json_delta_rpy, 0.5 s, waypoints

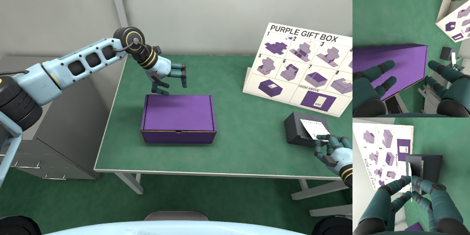R 372 -499 115, 88 -19 -43, -42 9 -90, 0, tips 19 -6 131, 19 6 130, -19 6 130, -19 -5 130. L 548 -1 185, 1 -58 -82, -3 -82 58, 60, tips 19 38 120, 19 -38 120, -19 -38 120, -19 38 120. Base. Head 0 57. Camera 123 -2 641, 54 0 -84, 0 -100 0

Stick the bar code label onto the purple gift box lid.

{"right": {"position": {"x": -0.1, "y": -0.5, "z": 34.4}, "rotation": {"roll": 0.0, "pitch": -0.1, "yaw": 0.1}, "thumb": {"thumb_x": 0.0, "thumb_y": 9.8, "thumb_z": -4.5}, "index": {"index_x": 0.0, "index_y": -14.4, "index_z": -7.1}, "middle": {"middle_x": 0.0, "middle_y": -13.1, "middle_z": -6.5}, "ring": {"ring_x": 0.0, "ring_y": 16.1, "ring_z": -8.5}}, "left": {"position": {"x": 0.1, "y": -0.1, "z": -0.5}, "thumb": {"thumb_x": 0.0, "thumb_y": -0.1, "thumb_z": -0.3}, "index": {"index_x": 0.0, "index_y": 0.0, "index_z": -0.3}, "middle": {"middle_x": 0.0, "middle_y": -0.1, "middle_z": -0.1}, "ring": {"ring_x": 0.0, "ring_y": 0.4, "ring_z": -0.3}}}
